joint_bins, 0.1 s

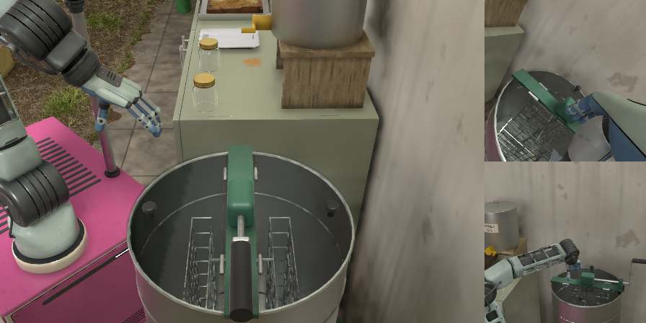R joints -6 -19 -3 108 26 66 -49, 621 23 1140, 0 0 -100, 69 73 0, 81, tips 13 -10 103, 18 89 104, 3 90 105, -11 90 102, -24 88 86. Camera 1245 -325 1591, -56 56 -61, 71 70 0

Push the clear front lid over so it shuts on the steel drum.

done
